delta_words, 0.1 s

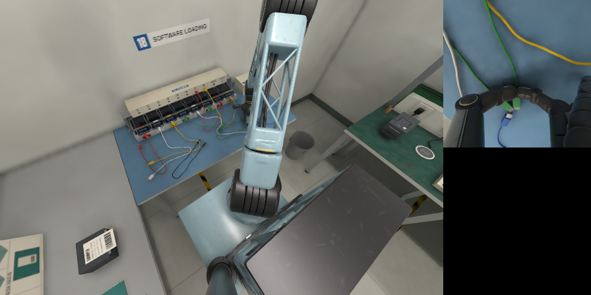R 167 823 743, 0 100 8, -5 -8 100, 0, tips 0 -12 158, 30 122 159, 0 8 161, -30 120 161. Base. Camera 1631, 0 85 53, 100 0 0

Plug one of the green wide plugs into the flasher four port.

R up 21t500503498i500498502m500493496r500496503 B500500500
